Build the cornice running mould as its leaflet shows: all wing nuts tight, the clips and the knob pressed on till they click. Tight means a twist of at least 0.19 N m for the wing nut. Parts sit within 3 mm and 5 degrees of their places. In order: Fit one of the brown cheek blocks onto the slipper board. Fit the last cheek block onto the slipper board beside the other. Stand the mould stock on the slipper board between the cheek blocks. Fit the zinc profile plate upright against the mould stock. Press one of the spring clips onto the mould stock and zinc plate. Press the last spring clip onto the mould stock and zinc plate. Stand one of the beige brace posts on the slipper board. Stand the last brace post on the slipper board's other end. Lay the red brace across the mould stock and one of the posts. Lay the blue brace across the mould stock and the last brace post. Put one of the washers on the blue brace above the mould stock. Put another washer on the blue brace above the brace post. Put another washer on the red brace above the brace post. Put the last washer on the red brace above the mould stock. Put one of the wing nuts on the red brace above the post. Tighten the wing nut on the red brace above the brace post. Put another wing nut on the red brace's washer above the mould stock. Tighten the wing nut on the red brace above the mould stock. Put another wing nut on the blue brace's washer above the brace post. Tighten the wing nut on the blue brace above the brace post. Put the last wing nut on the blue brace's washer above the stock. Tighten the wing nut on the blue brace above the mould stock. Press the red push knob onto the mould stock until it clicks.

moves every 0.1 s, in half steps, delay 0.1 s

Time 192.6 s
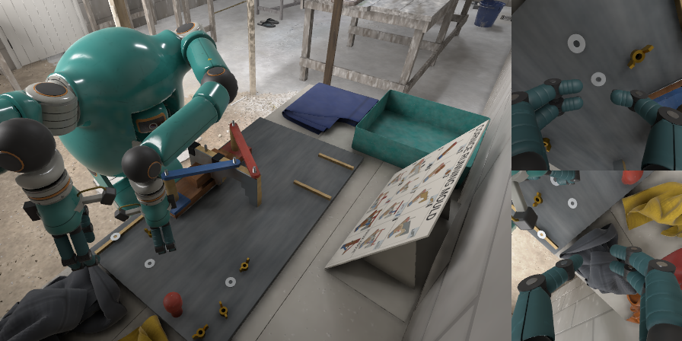C542 R421623335500600500532500405034t500473645i512525646m488524646e348577343 L443660366500600500469500595031t500525629i512476630m488476630e474597434

L499514504
L498530506
L499536504501500498500
L500534503
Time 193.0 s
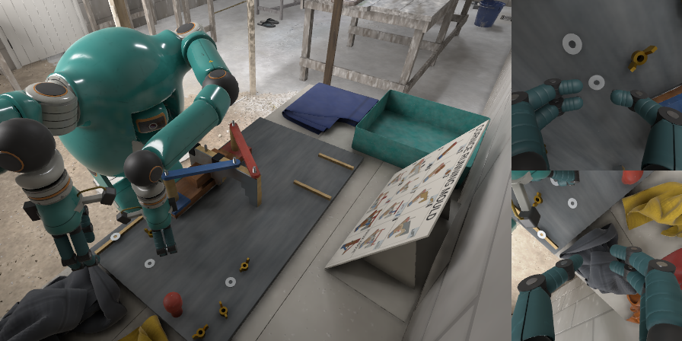C542 R421623335500600500532500405034t500473645i512525646m488524646e348577343 L443665367500600500469500595031t500525629i512476630m488476630e474600434

L499528502
L500522500
L501516498
L501512498
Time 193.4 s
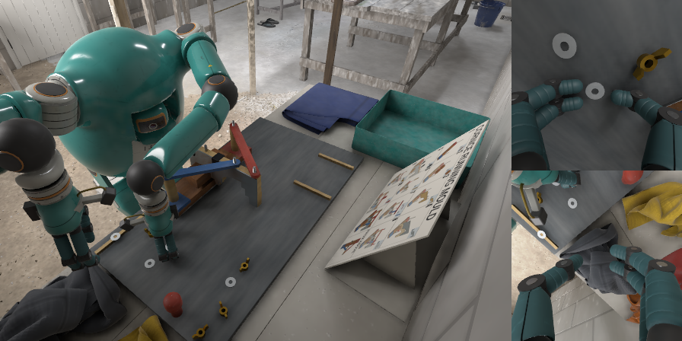C542 R421623335500600500532500405034t500473645i512525646m488524646e348577343 L443670367500600500469500595031t500525629i512476630m488476630e474602434

L500506500
hold
Li500500501
Lm500500501
Lt500500501
hold
Lt500496501i500504501m500504501
Li500505500m500505500
Lt500495500
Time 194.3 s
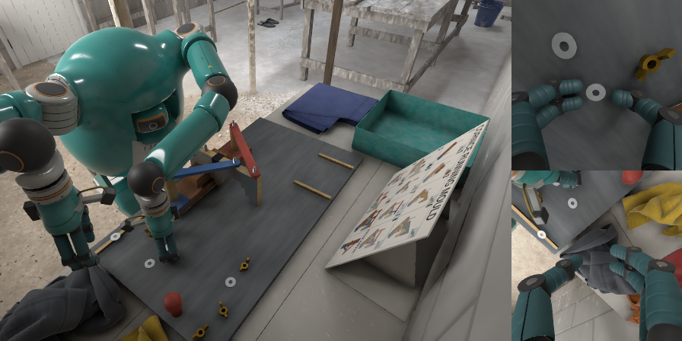C542 R420623335500600500532500405034t500473645i512525646m488524646e348577343 L443671367500600500469500595029t500524630i512477631m488477631e474603434

Li500505500m500505500
L500504500t500497500i500505500m500505500
Lt500497500i500505500m500505500
Lt500497500i500505500m500505500
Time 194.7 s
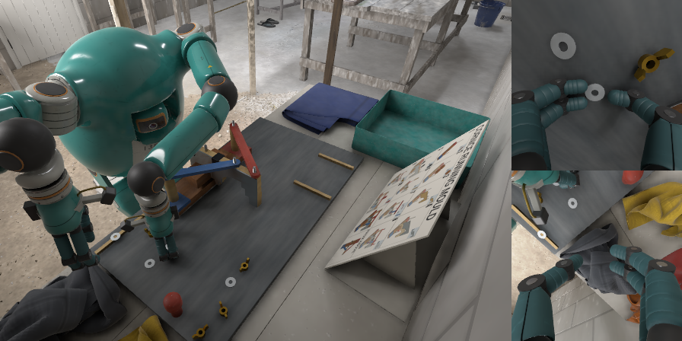C542 R420623335500600500532500405034t500473645i512525646m488524646e348577343 L443671367500600500469500595020t500521629i512483631m488483631e474603434

Lt500496500i500505500m500505500
Lt500496500i500505500m500505500
Lt500496500i500505500m500505500
Lt500499499i500501499m500501499
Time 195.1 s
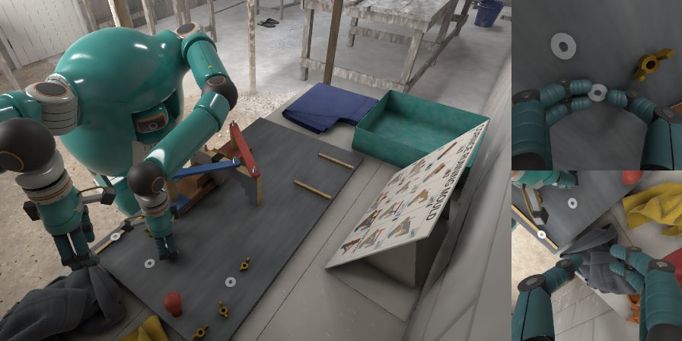C542 R420623335500600500532500405034t500473645i512525646m488524646e348577343 L443670367500600500469500595014t500519630i512487631m488487631e474603434

Lt500497498i500502498m500502498
hold
Lt500496499i500503499m500504499
Lt500496499
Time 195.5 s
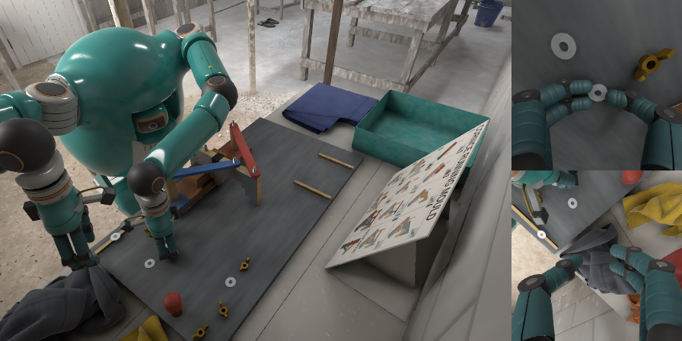C542 R420623335500600500532500405034t500473645i512525646m488524646e348577343 L443671367500600500469500595014t500519629i512487630m488487630e474603434

hold
hold
L500496500
L500490500
L500482500
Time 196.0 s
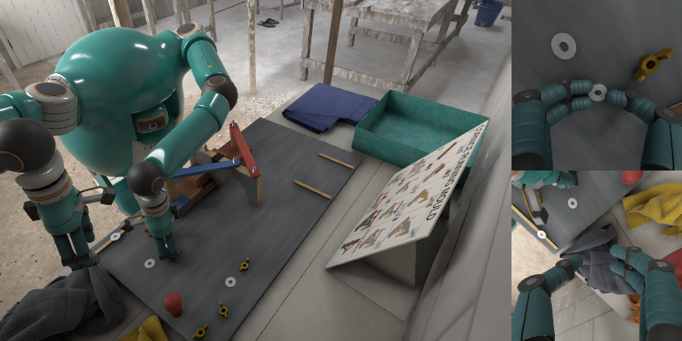C542 R421623335500600500532500405034t500473645i512525646m488524646e348577343 L443670367500600500469500595014t500519630i512488631m488488631e474602434

L502478501
L506466508
L514454517500498500500
L530444533
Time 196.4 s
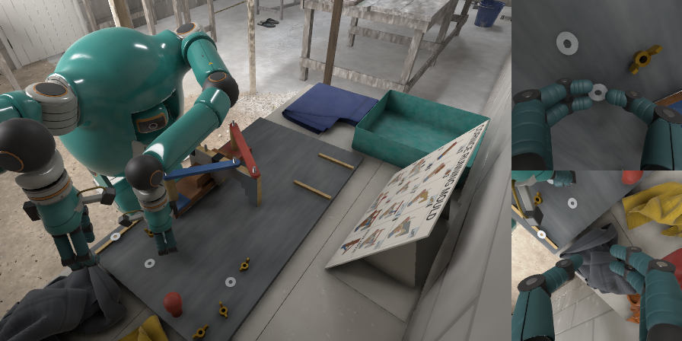C542 R420623335500600500532500405034t500473645i512525646m488524646e348577343 L444664368500600500469500595014t500519630i512488631m488488631e477598435

L542436546502496501500
L549430554502496501500
L549428557502496501500
L552430557
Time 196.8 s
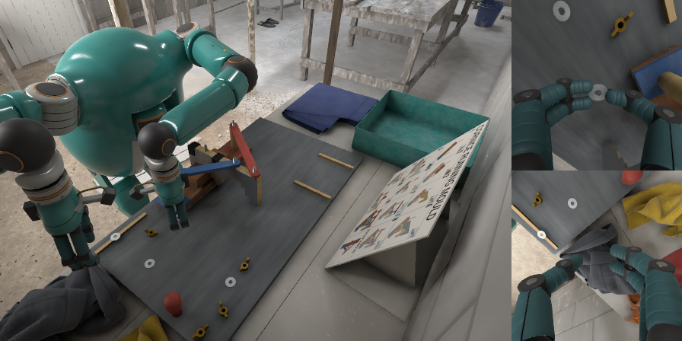C542 R421623335500600500532500405034t500473645i512525646m488524646e348577343 L453649378500600500466500594014t500519630i512488631m488488631e492589444

L553432558502496501500
L558442565e558460562
L564454570503496500500e557470566
L567468572503494500500e556484570
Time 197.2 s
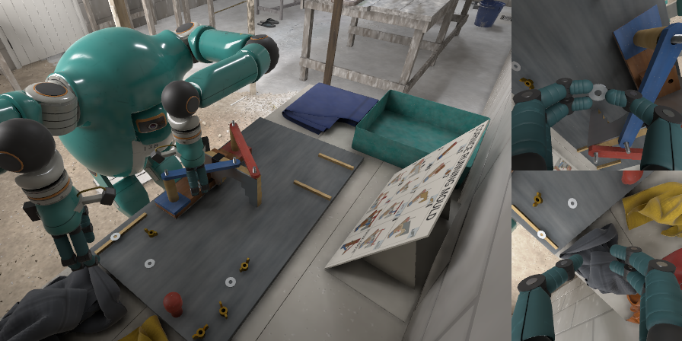C542 R420623335500600500532500405034t500473645i512525646m488524646e348577343 L466635392500600499464501593014t500519630i512488631m488488631e505581458

L566478574
L567486572502496501500
L560494566502496501500
L542506546
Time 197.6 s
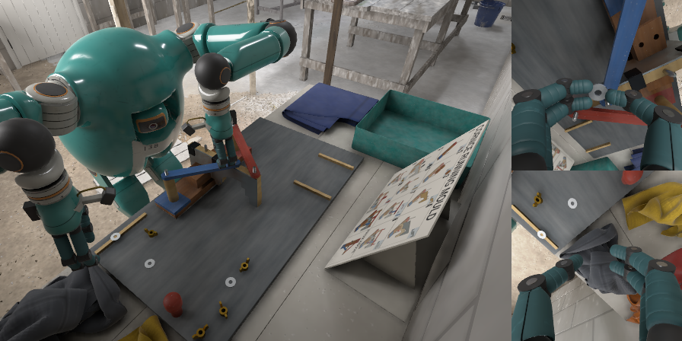C542 R421623335500600500532500405034t500473645i512525646m488524646e348577343 L481631408500600500460500592014t500519630i512488631m488488631e517581475

L525518526501498498500
L511516512
hold
hold
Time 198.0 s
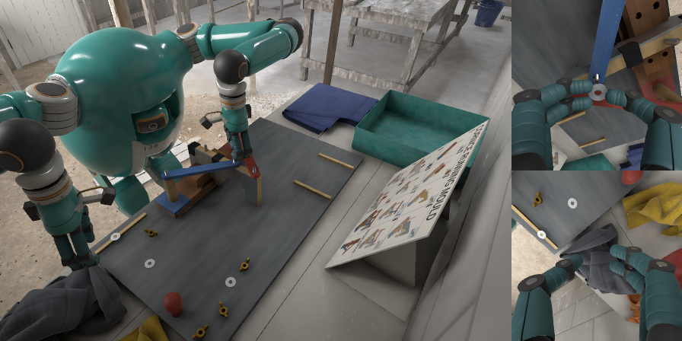C542 R420623335500600500532500405034t500473645i512525646m488524646e348577343 L485634413500600500459500591014t500519630i512488631m488488631e519582479

hold
L494506495
L488512490
L492512491
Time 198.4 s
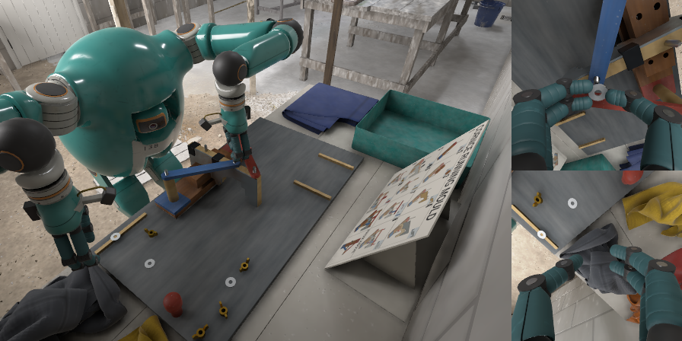C542 R421623335500600500532500405034t500473645i512525646m488524646e348577343 L484635412500600500459500591014t500519630i512488631m488488631e518583477

L498508496
L500508500
L500510500
L500514500
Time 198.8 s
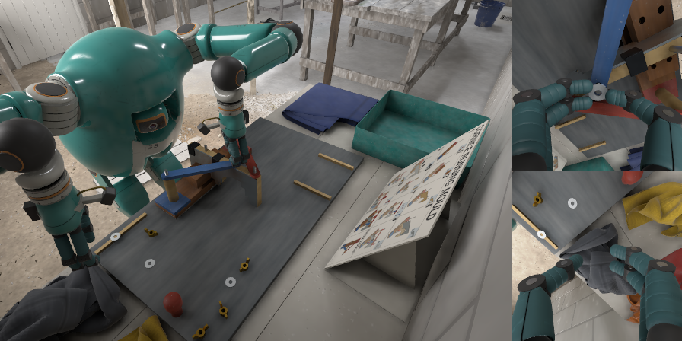C542 R421623335500600500532500405034t500473645i512525646m488524646e348577343 L484637412500600500459500591014t500519630i512488631m488488631e518584477

L500516500
L500518500
L500516500
hold
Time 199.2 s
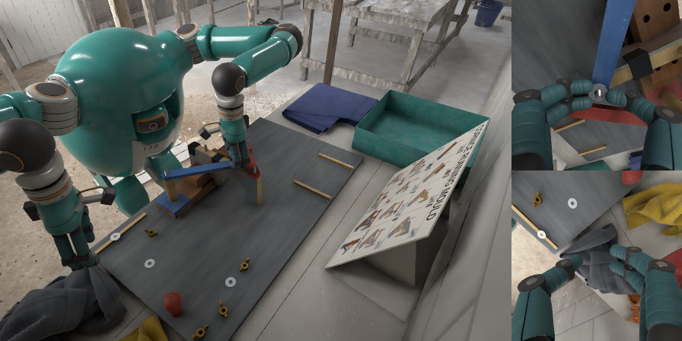C542 R421623335500600500532500405034t500473645i512525646m488524646e348577343 L484640412500600500459500591014t500519630i512487631m488488631e519586477

L500504500
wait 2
L500502500
L500500500t500497498i500502499m500503498
Lt500499500i500501500m500501500
Lt500501500i500499500m500499500
Lt500502500i500497500m500498500
Lt500504500i500496500m500496500
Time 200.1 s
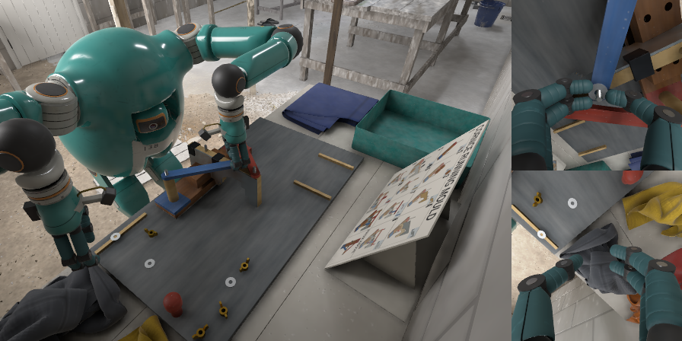C542 R420623335500600500532500405034t500473645i512525646m488524646e348577343 L484640412500600500459500591014t500519630i512487631m488488631e519586477

Lt500505500i500495500m500495500
Lt500507501i500492500m500491500
Lt500504500m500493500
Lt500500499i500496500
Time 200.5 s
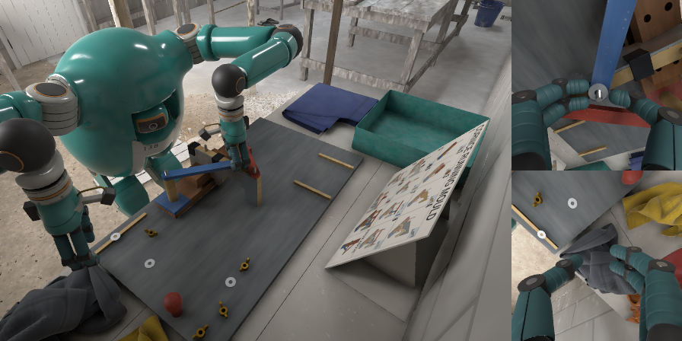C542 R420623335500600500532500405034t500473645i512525646m488524646e348577343 L484640412500600500459500591026t500525630i512481631m488481631e519586477

Lt500498499
hold
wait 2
L497480500t500501500i500498499m500498499
L490464497500498500500
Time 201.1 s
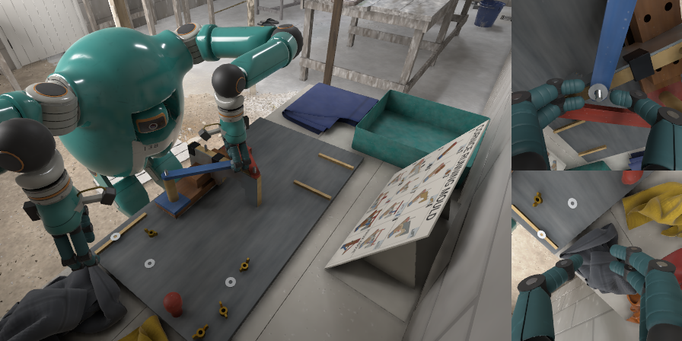C542 R421623335500600500532500405034t500473645i512525646m488524646e348577343 L484639412500600500459500591028t500524629i512478631m488478631e518585477

L466464482500494500500m500499500e482472475
L436476467500490500500i500499500
L417484456500486500500
L411490454500484500500
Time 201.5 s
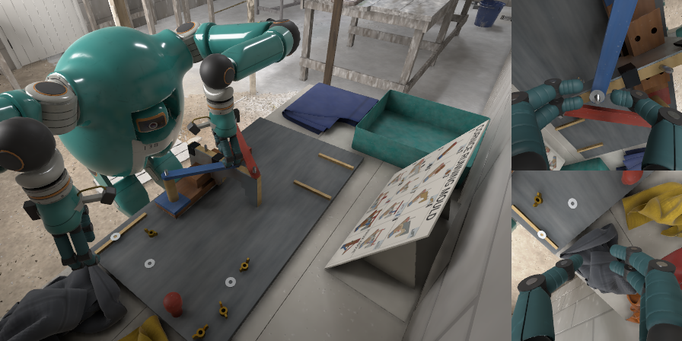C542 R421623335500600500532500405034t500473645i512525646m488524646e348576343 L474633407500600500454500589031t500524629i512476630m488477631e512580467

L409490452500484500500
L408492454500486500500
L408500454500486500500
L409510452500486500500
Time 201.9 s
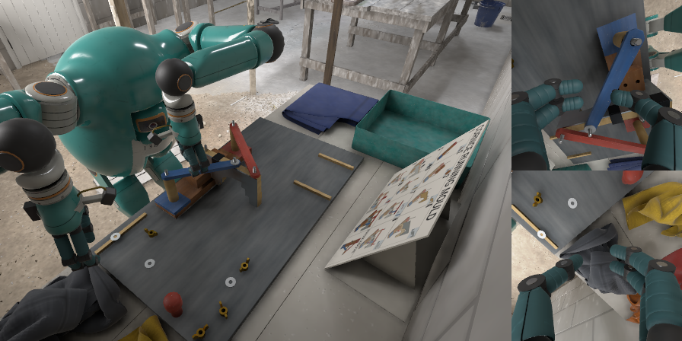C542 R421623335500600500532500405034t500473645i512525646m488524646e348576343 L453631396500600501444500583031t500525629i512476630m488477631e498578451

L414526453497486500500e431504442
L417540456497486500500e430508449
L418548457499486502500
L420550459499486502500
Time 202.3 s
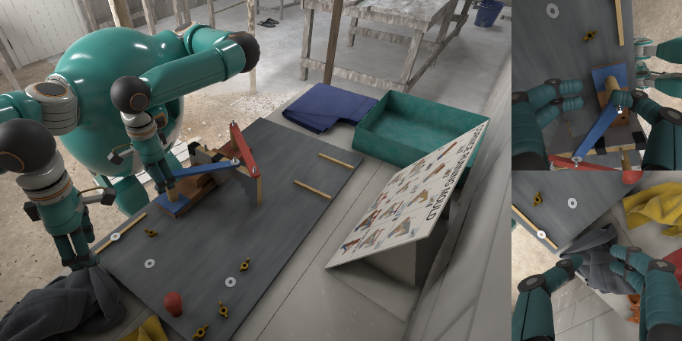C542 R421623335500600500532500405034t500473645i512525646m488524646e348577343 L434638386500600501436500577031t500525629i512476630m488477631e482581440

L421552457498486499500
L423550458498488499500
L424550460497488500500
L433548465497490500500
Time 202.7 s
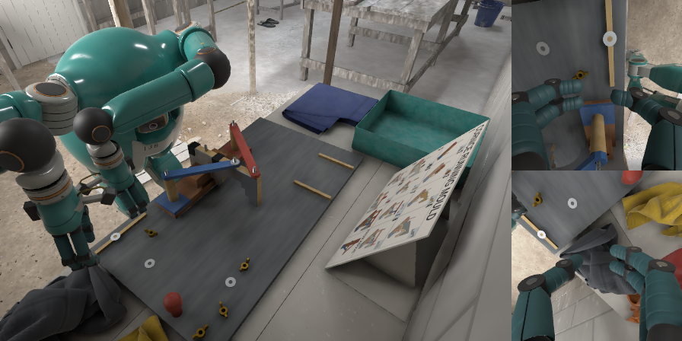C542 R420623335500600500532500405034t500473645i512525646m488524646e348577343 L417649377500600501428499570031t500525629i512476630m488477631e464587432

L455544475497494500500
L479538488497496500500
L494522495
L498508499
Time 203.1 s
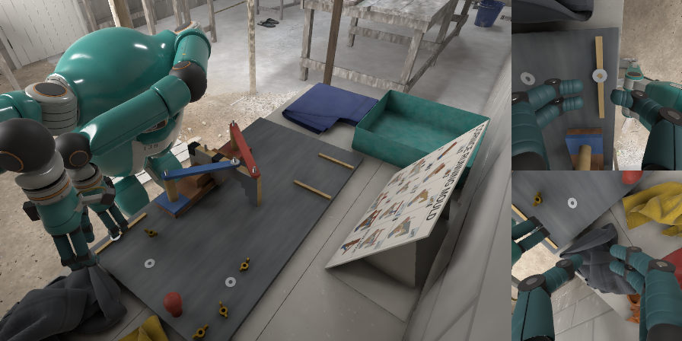C542 R420623335500600500532500405034t500473645i512525646m488524646e348577343 L408658373500600500425500566031t500525629i512476630m488477631e455592430

hold
hold
L496512502
L492528504
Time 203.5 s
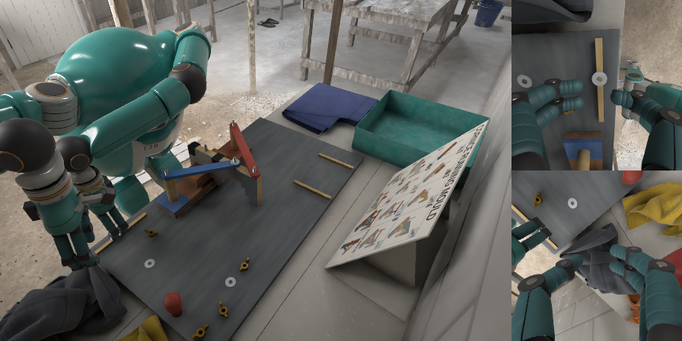C542 R420623335500600500532500405034t500473645i512525646m488524646e348577343 L408658373500600500425500566031t500525629i512476630m488477631e455593430

L493534505
L497532503
L499530502
L500528500
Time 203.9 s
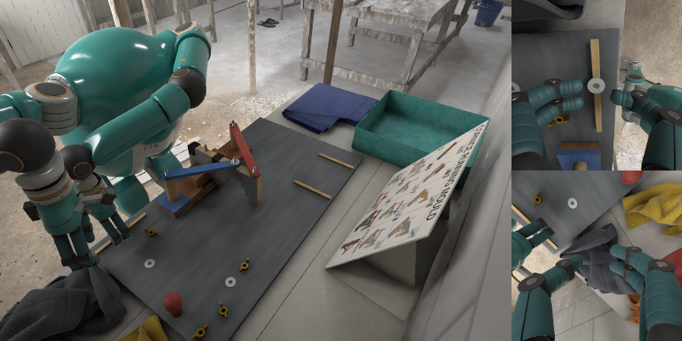C542 R420623335500600500532500405034t500473645i512525646m488524646e348577343 L407666373500600500425500566031t500525629i512476630m488477631e455597429

L500518500
hold
hold
Lt500496500i500504500m500504499
Lt500495500i500505500m500505499
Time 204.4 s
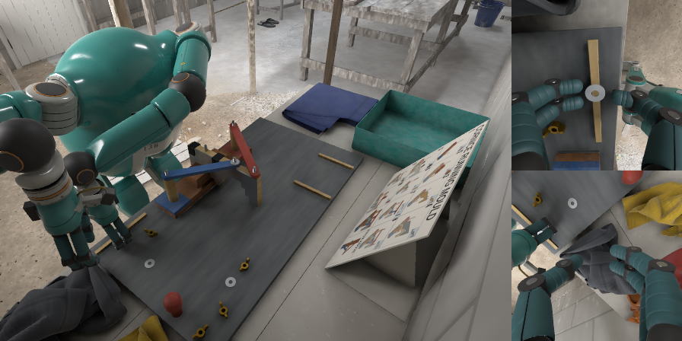C542 R420623335500600500532500405034t500473645i512525646m488524646e348577343 L407669373500600500425500566031t500525629i512476630m488477631e455598429

Lm500505500
Lt500497500i500505500m500505500
Lt500498500i500505500m500504500
Lt500498500m500505500
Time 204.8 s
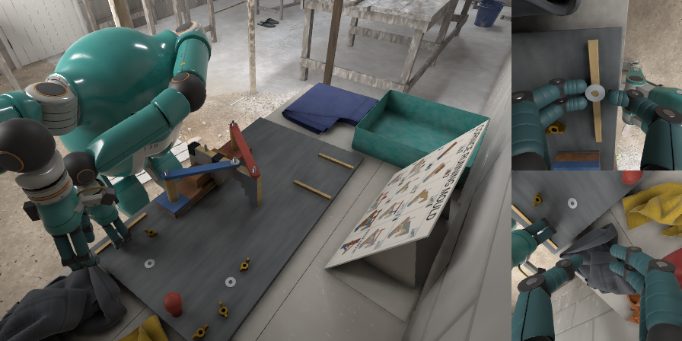C542 R420623335500600500532500405034t500473645i512525646m488524646e348577343 L407669373500600500425500566020t500520629i512482630m488482630e455598429

Lt500497500i500505500m500505500
Lt500496500i500505500m500505500
Lt500501500i500502500m500502500
Lt500499499i500500499m500501499
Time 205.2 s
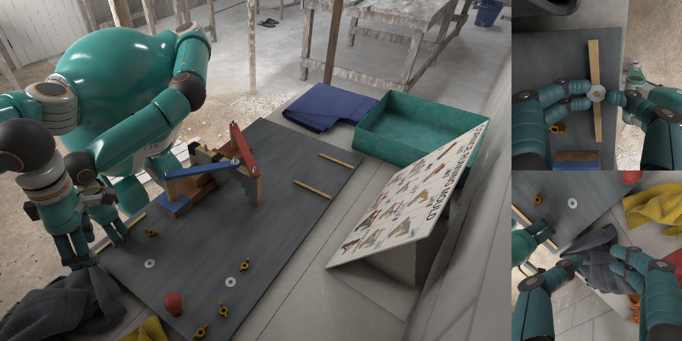C542 R421623335500600500532500405034t500473645i512525646m488524646e348577343 L407668373500600500425500566014t500518630i512486631m488487631e455598429

Lt500498498i500501499m500501499
hold
Lt500496499i500502499m500502499
Lt500497499i500503499
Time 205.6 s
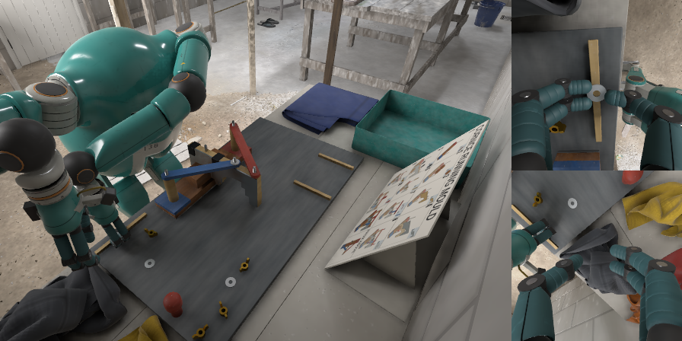C542 R420623335500600500532500405034t500473645i512525646m488524646e348577343 L407668373500600500425500566013t500517629i512486630m488487630e455598429

hold
L500500500m500503499
L500494500
L500486500
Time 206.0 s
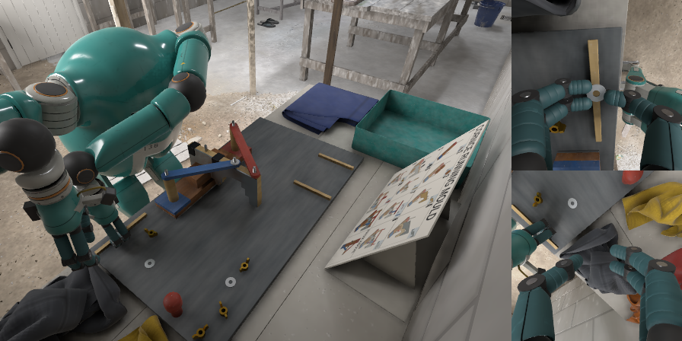C542 R421623335500600500532500405034t500473645i512525646m488524646e348577343 L407668373500600500425500566013t500517629i512487630m488487630e455598429

L501482498
L502482501
L505474504502502501500
L512462510502508501500
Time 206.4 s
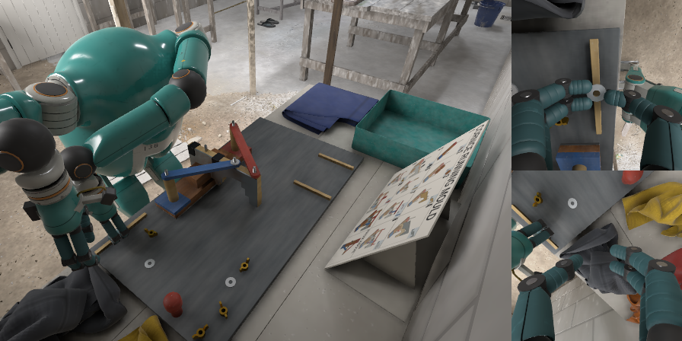C542 R420623335500600500532500405034t500473645i512525646m488524646e348577343 L407663374500600500425500566013t500517629i512487630m488487630e456595430

L528452523500516500500
L546446536500524500500
L555442544503530500500
L559440547503532500500
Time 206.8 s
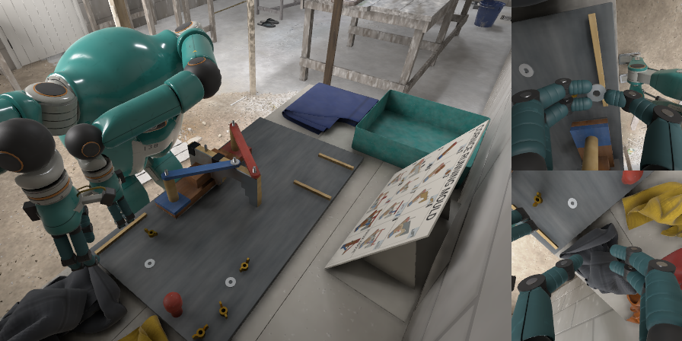C542 R421623335500600500532500405034t500473645i512525646m488524646e348577343 L416652380500600500438500578013t500517629i512487630m488487630e469588433

L559438547503532500500
L559438547502532501500
L561440549502534501500
L562444550503534500500
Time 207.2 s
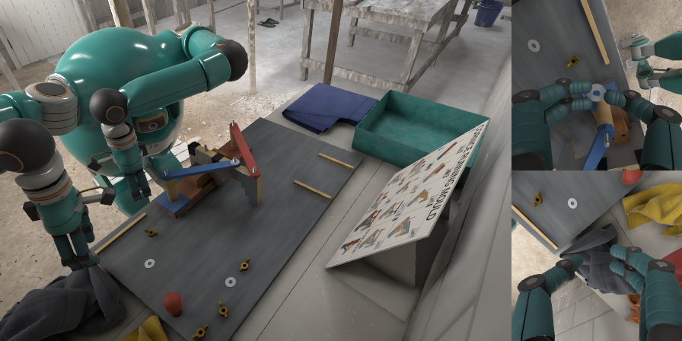C542 R420623335500600500532500405034t500473645i512525646m488524646e348577343 L430638391499600499459500591012t500517629i512487630m488487630e485581441

L562458547501534498500
L559474545501532498500
L544498535503524500500
L527516520502514501500
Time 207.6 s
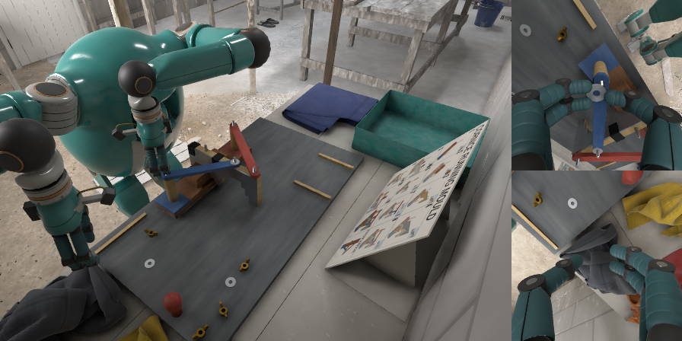C542 R421623335500600500532500405034t500473645i512525646m488524646e348577343 L442632400500600500481500598012t500517629i512487630m488487630e497579450

L511516509
L503506503501502498500
hold
L498500499
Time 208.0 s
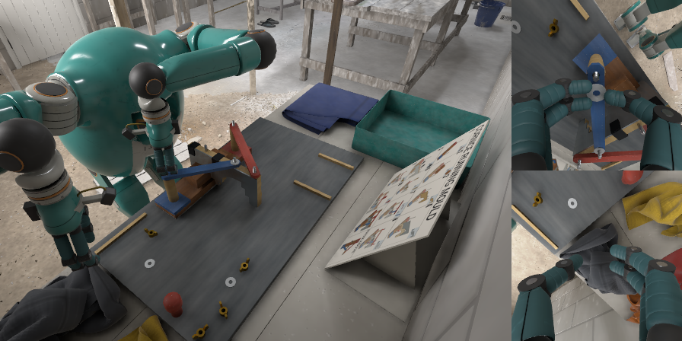C542 R420623335500600500532500405034t500473645i512525646m488524646e348577343 L444634402500600500484500599012t500517629i512487630m488487630e499580451

L497502497
L487504497
L478506495
L484506494
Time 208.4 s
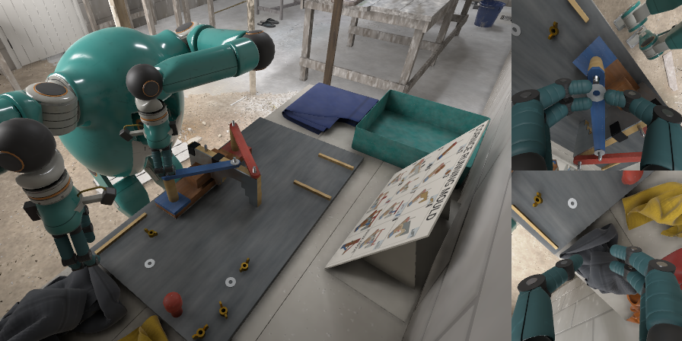C542 R421623335500600500532500405034t500473645i512525646m488524646e348577343 L441635401500600500484500599012t500517629i512487630m488487630e497581449

L494506498
L500506500
L500508500
L500514500
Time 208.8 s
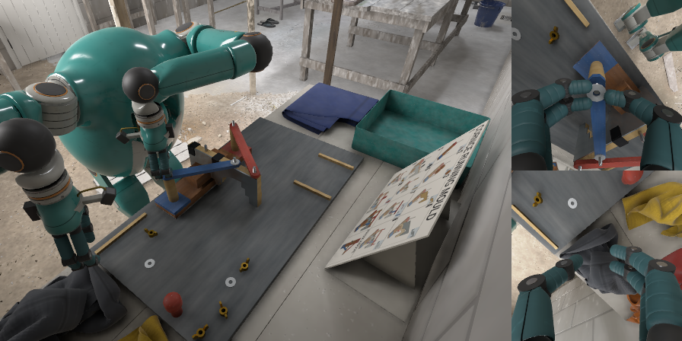C542 R421623335500600500532500405034t500473645i512525646m488524646e348577343 L440637401500600500484500599012t500517629i512487630m488487630e496581449

L500518500
L500518500e502500501
L500516500e502500501
hold
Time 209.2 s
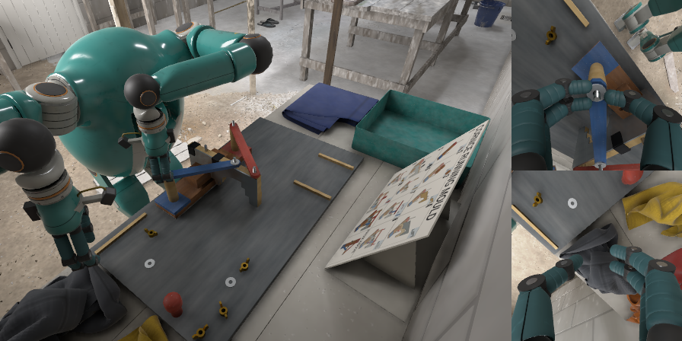C542 R421623335500600500532500405034t500473645i512525646m488524646e348577343 L440640400500600500484500599012t500517629i512487630m488488630e496582449

L502504501
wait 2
L500502500
Lt500498500m500502500
Lt500499500i500501500m500501500
L502500501t500501500i500499500m500499500
Lt500502500i500497500m500497500
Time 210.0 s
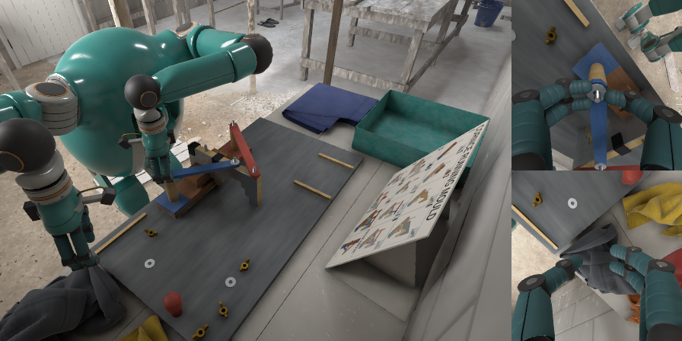C542 R420623335500600500532500405034t500473645i512525646m488524646e348577343 L440640401500600500484500599013t500517629i512487630m488488630e496582449

Lt500504500i500496500m500496500
Lt500505500i500495500m500495500
Lt500507500i500493500m500493500
Lt500503500m500494500
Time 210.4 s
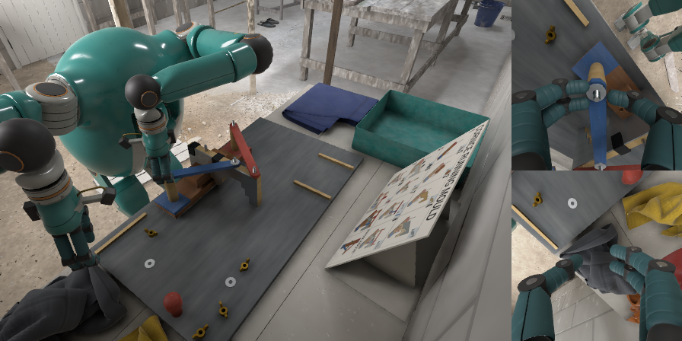C542 R420623335500600500532500405034t500473645i512525646m488524646e348577343 L440640401500600500484500599022t500522629i512482630m488483630e497582449

Li500496501m500495501
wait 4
Rm500501500
Rt500493503i500507503m500508503
Rt500477505i500522504m500523504
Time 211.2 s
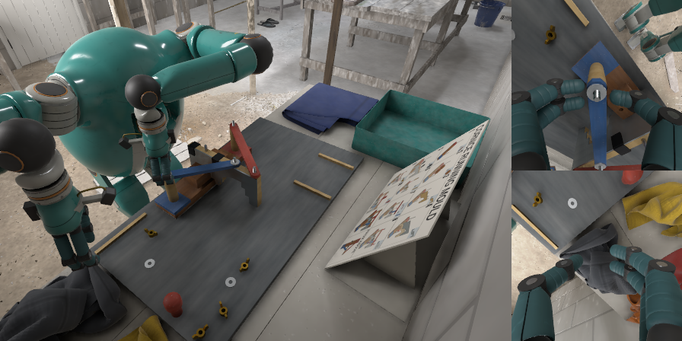C542 R420623335500600500532500405036t500472646i512526647m488526647e348577343 L440640401500600500484500599028t500524629i512478631m488478631e497582449

Rt500463503i500537502m500537502
Rt500460498i500538499m500537499
Rt500471496i500528497m500528497
Ri500517496m500517496
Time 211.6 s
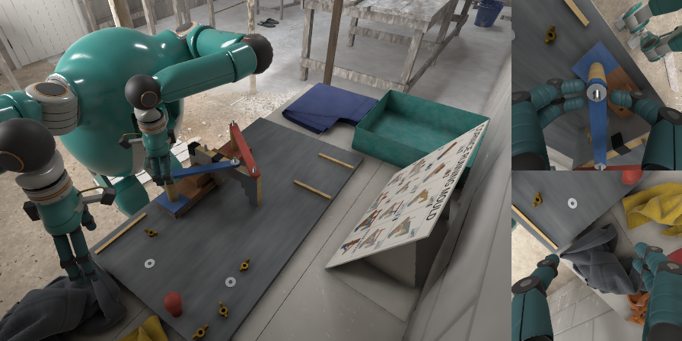C542 R420623335500600500532500405118t500431648i512566649m488566649e348577343 L440640401500600500484500599028t500524629i512478631m488478631e497582449

Rt500494498m500508498
hold
R500502500500498500500t500503499i500497499m500497499 L500498500
R505508507500494500500t500511500i500488500m500488500 L500482500
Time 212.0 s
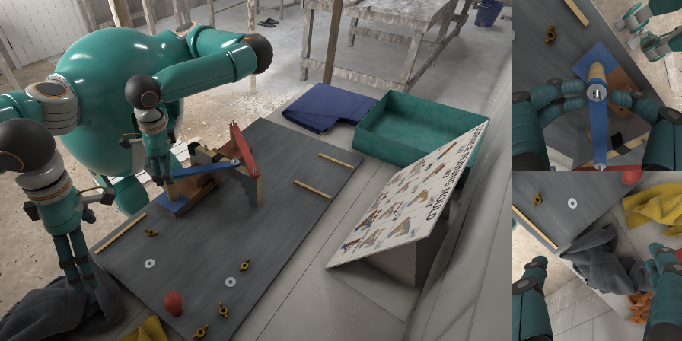C542 R421623335500600500532500405126t500426646i512573646m488573647e348577343 L440640401500600500484500599028t500524629i512478631m488478631e497582449

R510516513500490500500t500512500i500488500 L505464504500498500500
R511526517500486500500t500511500i500488500m500489500 L523456522500490500500
R512532520500486500500t500507500i500488500m500489500 L546458541500482500500
R513534522500486500500t500506500i500488500m500489500 L564468557500476500500
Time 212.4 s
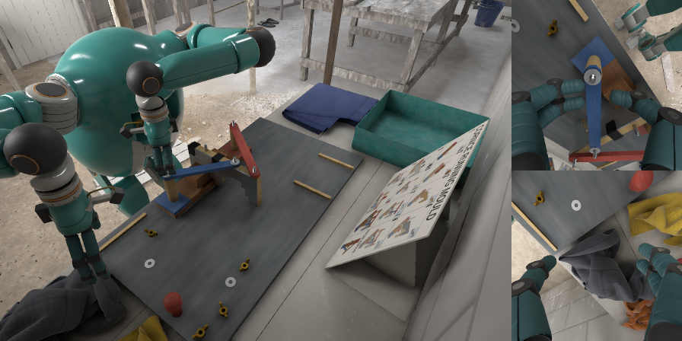C542 R423628339500600500541500409101t500440646i512557647m488558647e349578342 L446632405500600500477500597028t500524629i512478631m488478631e501578454

R512534520500484500500t500505500i500488500m500489500 L574482565502472501500
R513534519501484498500t500506500i500488497m500489499 L575488566502470501500
R513534519501486498500t500507499i500488492m500489495 L575490566500470500500
R512534520500486500500t500508499i500487487m500488490e512504495 L577492567500470500500e546494594
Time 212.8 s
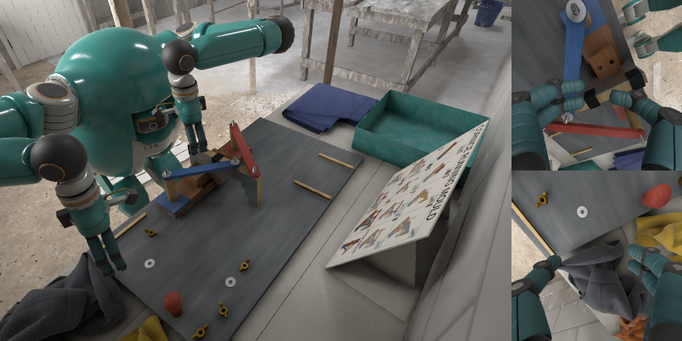C542 R426636343500600500551500414079t500446646i512542644m488544646e351580341 L462628420500600499456501590028t500524629i512478631m488478631e514577472

R512536520500484500500t500509499i500488487m500487485e514502496 L577492567502470501500e542494596
R513534519500484500500t500509495i500489491m500489488 L575490566503472500500e534498596
R512534520500486500500t500510492i500490496m500490493 L576490564501472498500e526496600
R512534520500486500500t500510489i500498499m500492498 L576492564500470500500
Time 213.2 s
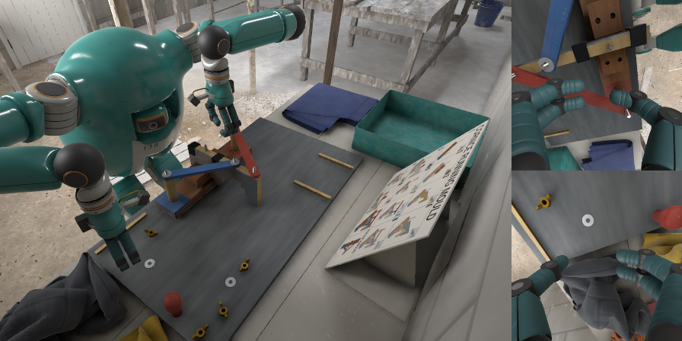C542 R428643347500600500561500421053t500458642i512528631m488529631e355580340 L479626434500600499437501578028t500524629i512478631m488478631e522576495

R512534520500484500500t500512488i500496500 L575492566502470501500
R513534519500484500500t500510491 L577490567502470501500
R513534519500486500500t500508495 L576492564500470500500
R513534519501486498500t500506499 L576492564501470498500
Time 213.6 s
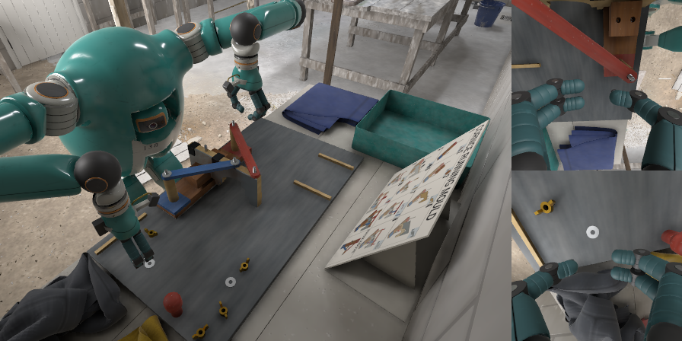C542 R431651352500600500570500428036t500471629i512524631m488524631e359584338 L496625449499600499421500561028t500524629i512478631m488478631e524577518

R509536518501486498500t500495504i500498499m500498499 L576490564501472498500e481492594
R507536511500492500500t500503500i500500499m500499500 L576490564500472500500
R503534505500496500500 L576490564500470500500
R502520501m500501500 L573494562500472500500
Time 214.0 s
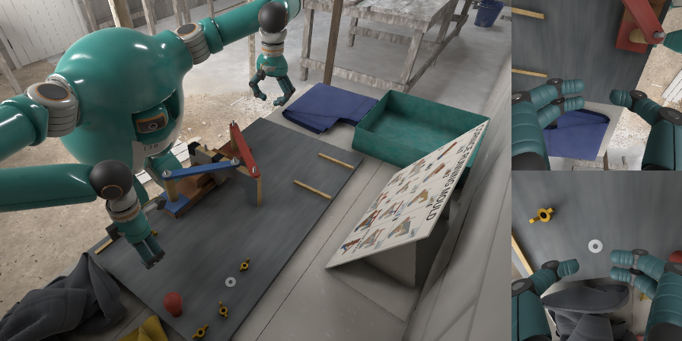C542 R433659354500600500574500433033t500473630i512523630m488523631e362587337 L513622464500600500409500542028t500524629i512478631m488478631e519577537

L567496557500474500500
L554498545501480498500
R500500500 L538502532501486498500
L520502517
